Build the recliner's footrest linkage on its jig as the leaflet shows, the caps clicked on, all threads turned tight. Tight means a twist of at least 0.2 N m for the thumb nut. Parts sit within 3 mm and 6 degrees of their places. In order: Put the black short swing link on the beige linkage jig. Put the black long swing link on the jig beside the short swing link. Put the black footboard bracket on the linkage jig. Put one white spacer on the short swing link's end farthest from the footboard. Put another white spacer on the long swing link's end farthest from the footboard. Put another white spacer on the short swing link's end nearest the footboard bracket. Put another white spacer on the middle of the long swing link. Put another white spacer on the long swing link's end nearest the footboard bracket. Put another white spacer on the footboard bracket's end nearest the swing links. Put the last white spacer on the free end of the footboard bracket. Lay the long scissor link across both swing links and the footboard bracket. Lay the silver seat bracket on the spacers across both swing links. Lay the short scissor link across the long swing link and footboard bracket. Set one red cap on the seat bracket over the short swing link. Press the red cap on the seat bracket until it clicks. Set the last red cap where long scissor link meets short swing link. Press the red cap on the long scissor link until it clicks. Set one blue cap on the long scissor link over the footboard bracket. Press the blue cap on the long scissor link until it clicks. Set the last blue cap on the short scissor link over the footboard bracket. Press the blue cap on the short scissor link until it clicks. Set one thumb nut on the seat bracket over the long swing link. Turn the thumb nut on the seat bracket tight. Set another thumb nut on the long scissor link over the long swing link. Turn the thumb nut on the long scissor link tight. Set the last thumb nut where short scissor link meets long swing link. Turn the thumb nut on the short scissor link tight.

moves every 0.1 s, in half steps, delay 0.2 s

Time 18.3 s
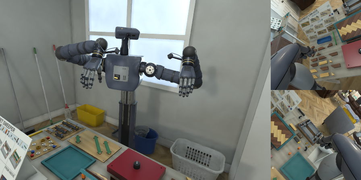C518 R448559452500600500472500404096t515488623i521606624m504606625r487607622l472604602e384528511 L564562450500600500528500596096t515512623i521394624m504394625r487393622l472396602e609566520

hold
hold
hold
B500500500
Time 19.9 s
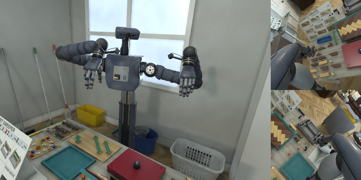C518 R448560452500600500472500404089t515494624i523596626m506600625r490540567l479539561e384529511 L564562451500600500527500596096t515512623i521394624m504394625r487393622l472396602e609566520

R462568530500504500500t500512500i500488500m500488500
R456580536500506500500t500513500i500487500m500488500
R452588540500506500500t500512500i500488500m500488500
R452590540500506500500t500511500i500488500m501488500
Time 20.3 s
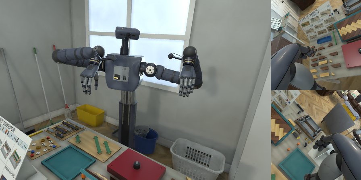C518 R441574458500600500469500405057t515510624i524580625m506584625r490540566l479539560e375536515 L564562451500600500527500596096t515512623i521394624m504394625r487393622l472396602e609566520

R452588540500506500500t500510500i500495500m501488500
R452588540502506500500t500509500i500495500m500493500
R452590540502506500500t500503500i500497500m500495500
R452590540500506500500t500503500i500497500m500497500
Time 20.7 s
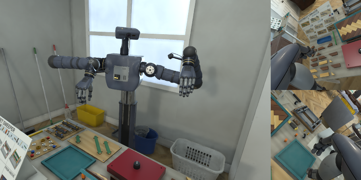C518 R430593467500600500465500406033t515522624i524570625m507570625r490540566l479539560e364547523 L564562451500600500527500596096t515512623i521394624m504394625r487393622l472396602e609566520

R452588540500506500500t500503499i500498499m500497499
R452588540500508500500t500501500i500499500m500499500
R454588540500508500500t500504499i500498499m500498499
R454588540500506500500t501511498i499494499m500495499r500500498l500500498
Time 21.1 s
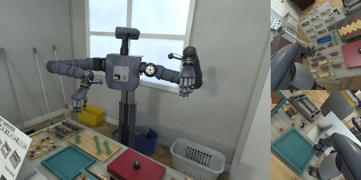C518 R419613475500600500460500408026t515526624i524566625m506567625r490540566l479539560e356557533 L564562451500600500527500596096t515512623i521394624m504394625r487393622l472396602e609566520

R452588540500506500500t500500501i500501500m499500500r500499500l500499500
R448586542500506500500t500497501m500502501r500500501l500500501
R446584544500506500500r500500501l500500501
R442578548500506500500
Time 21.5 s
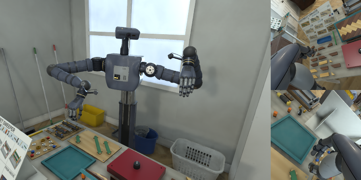C518 R407635485500600500456500410024t515528624i524566625m506566625r490540566l479539560e350566545 L564562451500600500527500596096t515512623i521394624m504394625r487393622l472396602e609566520

R444568546500506500500
R458544534
R472526524500502502500
R478520518500502502500
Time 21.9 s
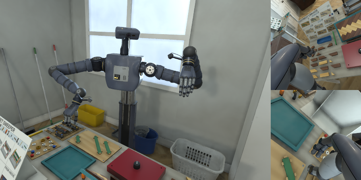C518 R397647493500600500453500412025t515527624i524567625m506567625r490540566l478539560e346570558 L564562451500600500527500596096t515512623i521394624m504394625r487393622l472396602e609566520

R480520518500502500500
R482518516e496480502
R480516514502502500500e498450472
R482508508502504500500e500452470
